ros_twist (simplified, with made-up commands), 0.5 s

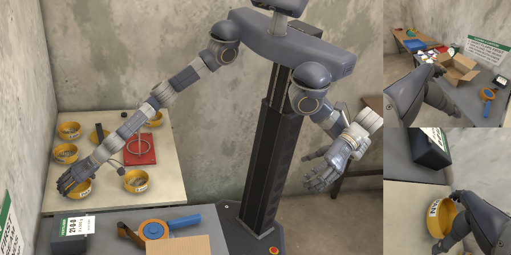R 730 -259 28, 16 -40 -90, 97 21 8, 96, tips 15 -25 115, 21 113 119, 4 116 119, -13 117 115, -29 114 95. L 278 393 380, 49 -50 -71, -78 -62 -11, 96, tips 15 12 123, 21 -106 124, 4 -106 125, -13 -107 122, -28 -104 102. Base. Camera 1105 824 1132, -53 -61 -59, -79 61 7

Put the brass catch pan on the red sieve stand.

right_twist: {linear: {x: -0.005, y: -0.005, z: 0.001}, angular: {x: 0.00, y: 0.00, z: 0.00}}
right_gripper: {position: 0.096}
right_thumb: {thumb_x: 0.000, thumb_y: 0.007, thumb_z: 0.004}
right_index: {index_x: 0.000, index_y: -0.001, index_z: 0.002}
right_middle: {middle_x: 0.000, middle_y: 0.000, middle_z: 0.000}
right_ring: {ring_x: 0.000, ring_y: 0.000, ring_z: 0.000}
right_little: {little_x: 0.000, little_y: 0.000, little_z: 0.000}
left_twist: {linear: {x: 0.000, y: 0.000, z: 0.000}, angular: {x: 0.00, y: 0.00, z: 0.00}}
left_gripper: {position: 0.096}
left_thumb: {thumb_x: 0.000, thumb_y: 0.000, thumb_z: 0.000}
left_index: {index_x: 0.000, index_y: 0.000, index_z: 0.000}
left_middle: {middle_x: 0.000, middle_y: 0.000, middle_z: 0.000}
left_ring: {ring_x: 0.000, ring_y: 0.000, ring_z: 0.000}
left_little: {little_x: 0.000, little_y: 0.000, little_z: 0.000}
cmd_vel: {linear: {x: 0.000, y: 0.000}, angular: {z: 0.000}}
